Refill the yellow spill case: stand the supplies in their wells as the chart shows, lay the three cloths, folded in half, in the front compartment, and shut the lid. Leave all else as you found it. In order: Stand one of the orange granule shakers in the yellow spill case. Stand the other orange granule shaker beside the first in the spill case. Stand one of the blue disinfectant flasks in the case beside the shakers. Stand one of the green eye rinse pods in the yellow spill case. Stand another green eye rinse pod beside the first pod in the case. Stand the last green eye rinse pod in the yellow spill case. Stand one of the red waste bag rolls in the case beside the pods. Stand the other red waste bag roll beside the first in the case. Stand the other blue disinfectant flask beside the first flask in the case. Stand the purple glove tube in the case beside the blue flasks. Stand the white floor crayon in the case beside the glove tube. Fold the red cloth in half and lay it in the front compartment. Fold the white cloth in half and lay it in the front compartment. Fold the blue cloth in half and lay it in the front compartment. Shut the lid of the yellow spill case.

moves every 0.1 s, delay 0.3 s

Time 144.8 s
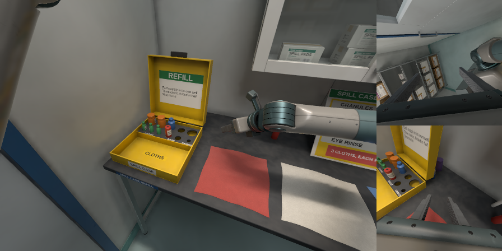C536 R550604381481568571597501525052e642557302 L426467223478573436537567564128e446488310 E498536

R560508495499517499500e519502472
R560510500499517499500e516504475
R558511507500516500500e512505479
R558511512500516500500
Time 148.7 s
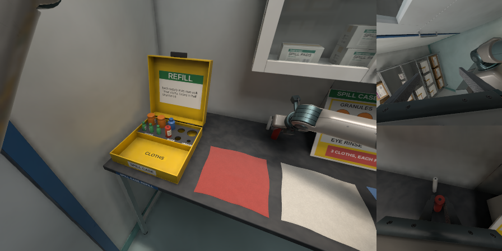C536 R611619401521570569596500471028e651562289 L426468223478573436537567564128e445489311 E498536

R474484482500493500500
R464486479500490500500
R456488476500487500500
R450489474500486500500e500495500 Le500502500
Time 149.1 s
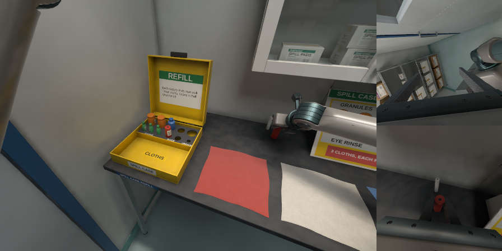C536 R608615399519570569597500474028e652561288 L426468223478573436537567564128e445489311 E498536

R448490473500485500500e499495502
R447490473500485500500e498495504
R447491474500484500500e496496506
R446490477500484500500e495495509
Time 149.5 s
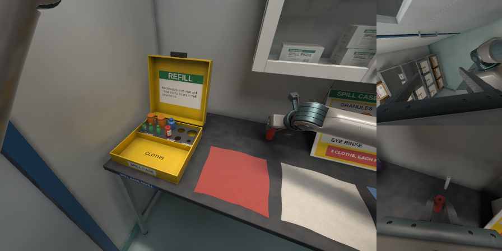C536 R596611392511570571599500486028e652561287 L426468223478573436537567564128e445489311 E498536

R445490482500483500500
R443489487499483500500
R442488492499483500500
R441488494500483500500
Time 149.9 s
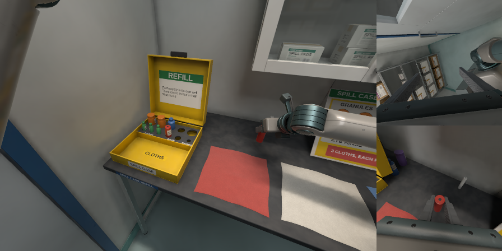C536 R578608383497569572600500504028e651558290 L426467223478573436537567564128e445488311 E498536

R441488496500483500500e482494526
R441488496500482501500e481492525
R440487496500482500500e479491527
R440488495500482500500e477490527
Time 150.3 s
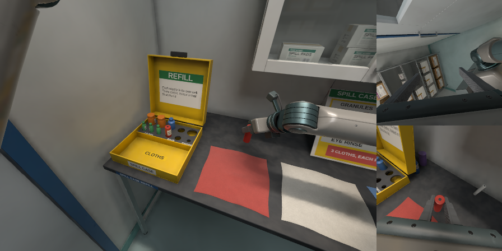C536 R562605381486570570598499520028e647557295 L426467223478573436537567564128e445488311 E498536

R441488495500483500500
R441488496500483500500
R442489498500484500500
R442492501500485501500e469495529
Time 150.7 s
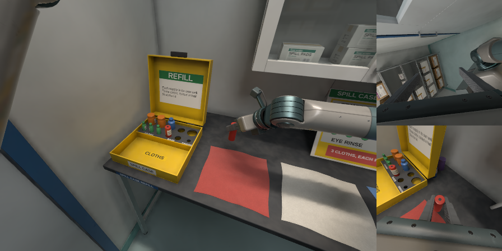C536 R544602380473570566592500538028e641555304 L426467223478573436537567564128e445488311 E498536

R442495505501487501500e466495530
R443497508501489501500e462498531
R443499510501490500500e460499531
R443500511500491500500
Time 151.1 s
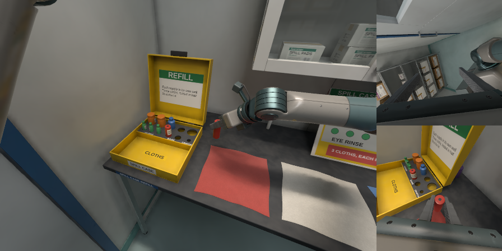C536 R524598380461570559583500556028e630551315 L426467223478573436537567564128e446488310 E498536

R444501512500492500500
R445503513500493500500
R448505515e456503525
R455508515
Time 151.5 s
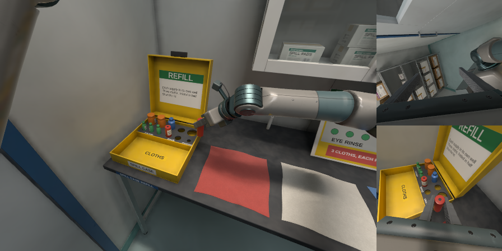C536 R509598383455570555577500563028e620551322 L426467223478573436537567564128e446488310 E498536

R464512513
R476516509
R485518505
R492518502
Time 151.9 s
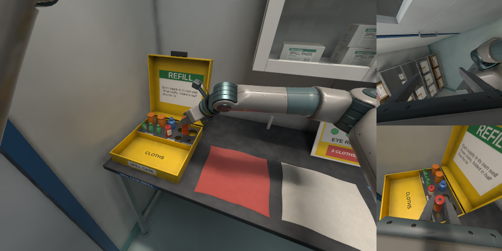C536 R491600388452570552573500568028e604552332 L426467223478573436537567564128e446488310 E498536

R496515500
R498509499
hold
hold
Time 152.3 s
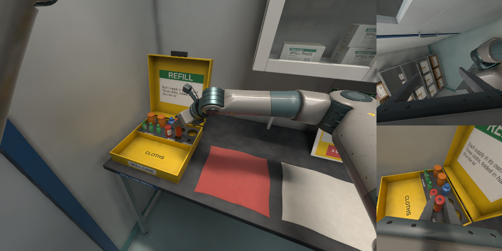C536 R486606391452570552573500568028e600556333 L426467223478573436537567564128e446488310 E498536

R500500499
hold
hold
hold
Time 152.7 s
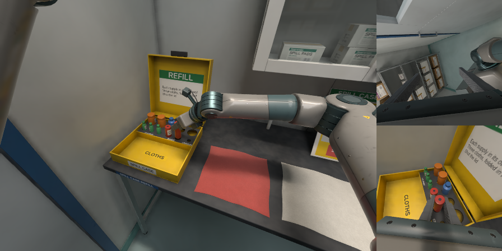C536 R486608391451570552573500568028e600557334 L426467223478573436537567564128e446488310 E498536

hold
hold
R500499499
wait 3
R500500500
R499501500
R499502500
R499503500
R500504500
R500504499
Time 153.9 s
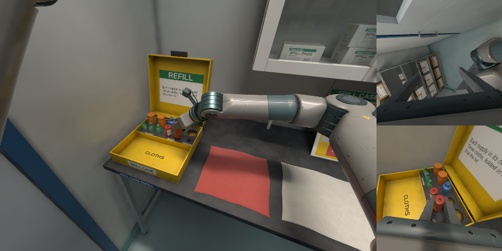C536 R486608391451570552573500568028e600558334 L426467223478573436537567564128e446488310 E498536

R500505499
R500505499
R500506499
R500506499
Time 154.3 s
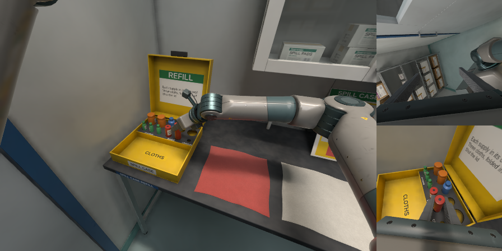C536 R486610391451570552573500568028e600559334 L426467223478573436537567564128e446488310 E498536

R500507499
R500507499
R500507499
R500506499e500503500
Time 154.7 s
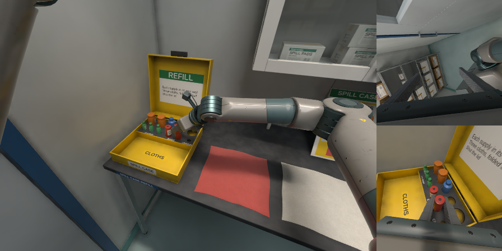C536 R486612391451570552573500568028e600560334 L426467223478573436537567564128e446488310 E498536

R499506499e500503500
R499506499e500504500
R499506499e500505500
R500505499e500505500
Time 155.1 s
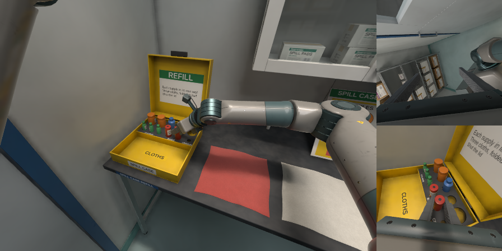C536 R486614391451570552573500568028e600562334 L426467223478573436537567564128e446488310 E498536

R500503499e500503500
R500502499e500503500
R500502499e500502500
Re500502500
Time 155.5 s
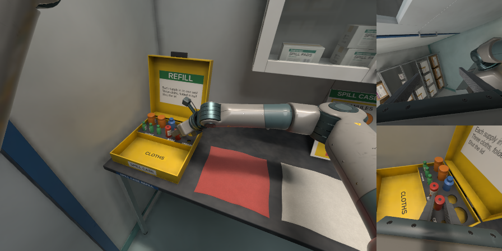C536 R486617391451570552573500568028e600563334 L426468223478573436537567564128e446488310 E498536

hold
R500499499
hold
hold
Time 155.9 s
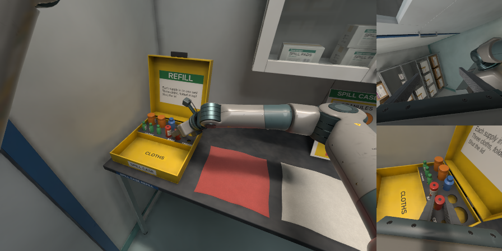C536 R486617391451570553573500568028e600564334 L426468223478573436537567564128e446489311 E498536

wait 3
R499499499500500500510
R499499499500500500508
hold
R500499499
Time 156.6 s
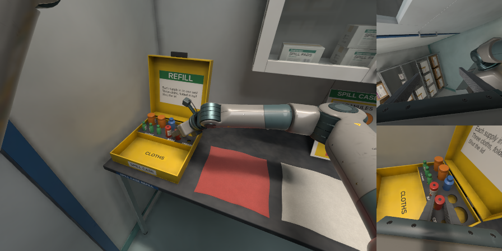C536 R486617391451570552573500568028e600564334 L426468223478573436537567564128e446489311 E498536

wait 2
R501497498
R501494498
R503489496
R504485495
R505481493
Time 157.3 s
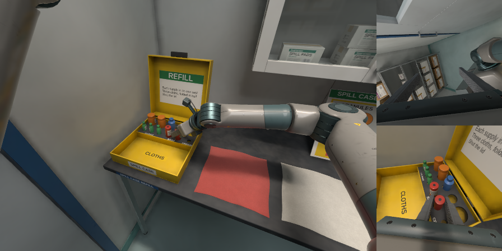C536 R486617391451570552573500568036e600563333 L426468223478573436537567564128e446489311 E498536

R507478492
R511476492501499500500
R515477492501498500504
R521481493501497501500
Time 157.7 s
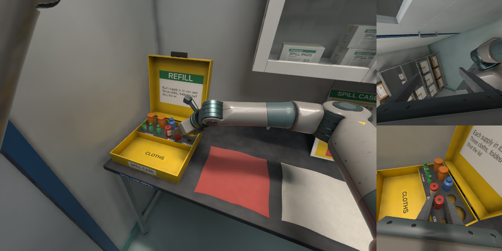C536 R487613389451570552573500568036e602561333 L426468223478573436537567564128e446489311 E498536

R527485495501497501504e530493485
R532490497501496502500e535494481
R536493498501495502503
R537496499502494502500
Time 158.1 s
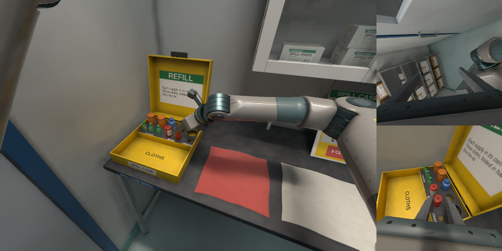C536 R492606388450569552572500569044e609557330 L426468223478573436537567564128e446489311 E498536

R537497499502494502503
R537498501502494502500
R536500503502494502500
R534503507502493503500
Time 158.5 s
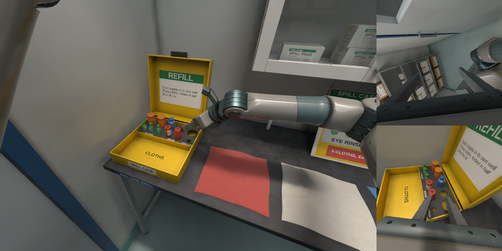C536 R501604387446568551569500573047e617556324 L426467223478573436537567564128e446488311 E498536

R531507511502492503500e524506480
R529509515503491504500e519508484
R528510518503491504500e515509487
R527511520503491505500e513514488
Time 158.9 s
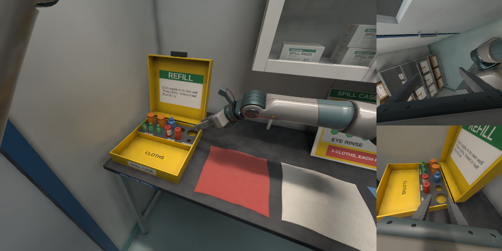C536 R514604388441565548563500578050e630558315 L426467223478573436537567564128e446488311 E498536

R527511521503491505500
R527511521504491505500
R526510521504491505500
R524511521505492506500
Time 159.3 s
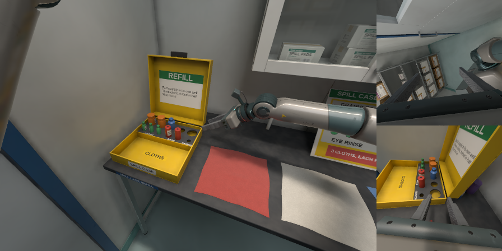C536 R522608393434561544556501583050e633560312 L426467223478573436537567564128e446488311 E498536

R521512522505492507500
R514514523505494508500
R508514526505496509500
R502515527506498511500
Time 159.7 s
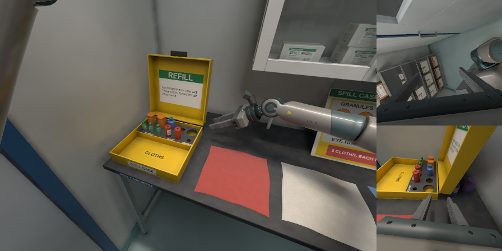C536 R530611400427556539547501588050e635568310 L426467223478573436537567564128e445488310 E498536

R498515528506499512500
R495516528506500512500
R493516526506501511500
R490515522505501510500
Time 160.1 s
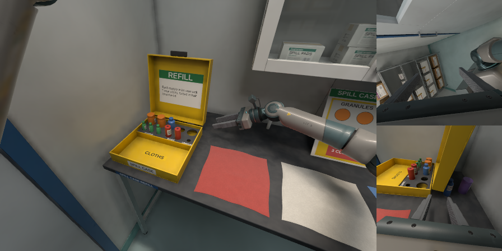C536 R534616408420547537542500591050e632580310 L426467223478573436537567564128e445488310 E498536

R489514518504502508500
R487512513503502506500
R487510510503502504500
R489507507502501503500
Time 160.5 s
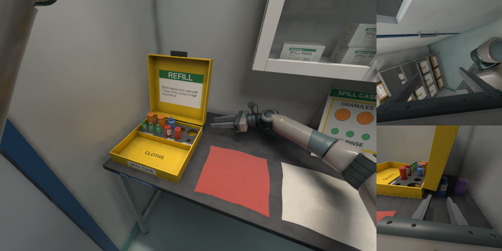C536 R533621417414534539542500591050e625592312 L426467223478573436537567564128e445488310 E498536

R491506504
R494502502
hold
R498499500
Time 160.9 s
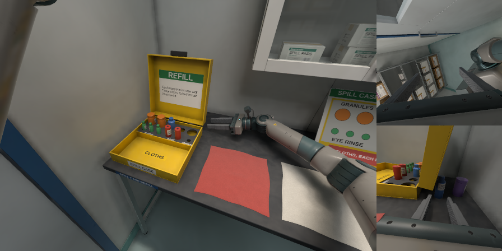C536 R529625421413528541543500590050e619600314 L426467223478573436537567564128e446488310 E498536

hold
hold
hold
hold
hold
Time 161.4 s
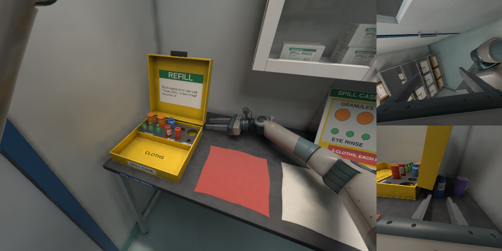C536 R528626422413527542543500590050e618600315 L426467223478573436537567564128e446488310 E498536

R498498498
hold
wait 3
R499499500
R498499500
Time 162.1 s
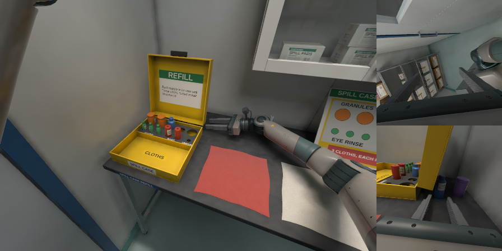C536 R527626421413527542543500590050e618600315 L426467223478573436537567564128e446488310 E498536

R496500501
R494500501501501500500
R493501502
R492501502
R492500502
R492500502
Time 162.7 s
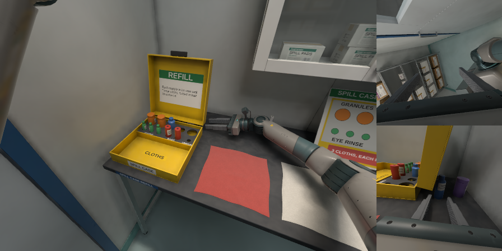C536 R526626422413527542543500590050e617601315 L426467223478573436537567564128e446488310 E498536

R492499502
R492499502
R492499502
R492499502
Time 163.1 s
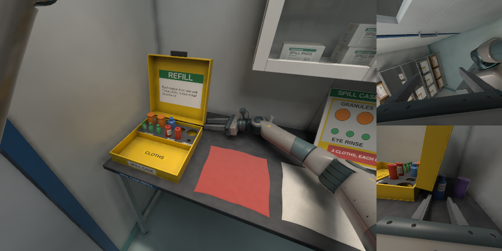C536 R524627423413527542544499590050e615601316 L426467223478573436537567564128e446488310 E498536

R492499502
R492498502
R492498502
R491498502
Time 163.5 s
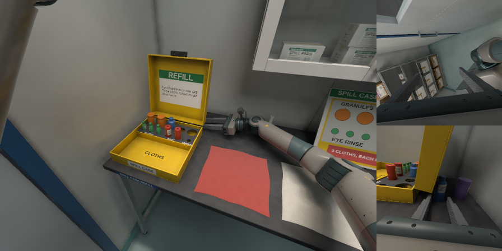C536 R522627424413527542544499590050e613601317 L426467223478573436537567564128e446488310 E498536

R491499502
R492499502
R492499502
R492499502
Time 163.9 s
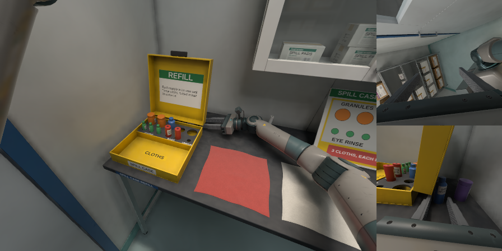C536 R519626425413527542544499590050e612601318 L426467223478573436537567564128e446488310 E498536

R492499502
R492499502
R493499502
R494499502
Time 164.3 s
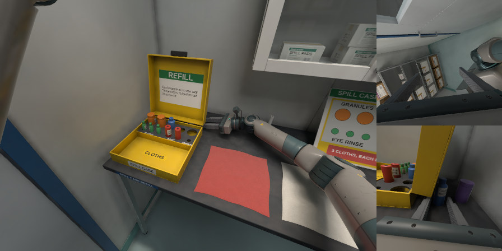C536 R517626426413527542544499590050e610601319 L426467223478573436537567564128e446488310 E498536

R495499501
hold
hold
hold
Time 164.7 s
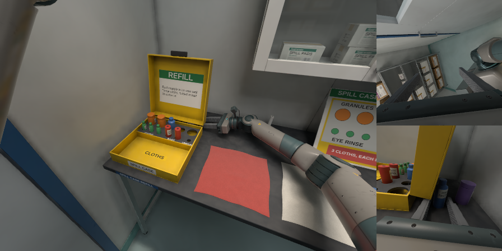C536 R515627427413527542544499590050e608601320 L426467223478573436537567564128e446488310 E498536

R499498499500500501496
hold
R499499499500500500496
hold
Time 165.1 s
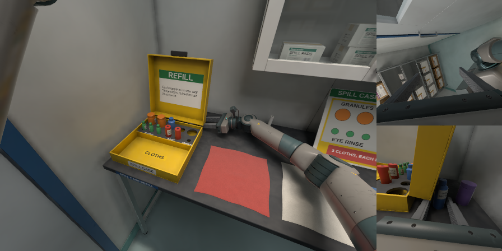C536 R515627427414527543544499590049e608601321 L426467223478573436537567564128e446488310 E498536

R499499499500500500496
hold
R499498499500500500496
hold
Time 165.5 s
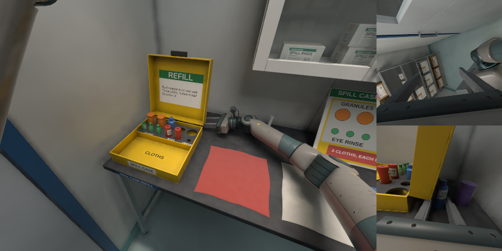C536 R515627427413526542544500590042e608601321 L426467223478573436537567564128e446488310 E498536

R499498499500500500496
hold
hold
hold
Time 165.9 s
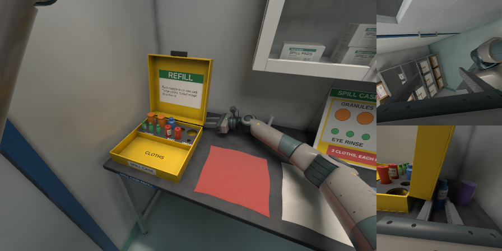C536 R514627427413526542544500590035e607601321 L426467223478573436537567564128e446488310 E498536

R501498499
R503498500
R505498500
R507497501
R510497500
R512497500
R515497499
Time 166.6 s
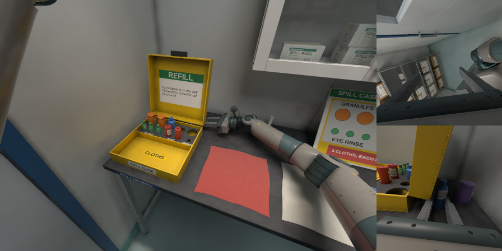C536 R516626427413526542544500590035e608601320 L426467223478573436537567564128e446488310 E498536

R516497498e506496497
R518497497
R517498496
R517498495
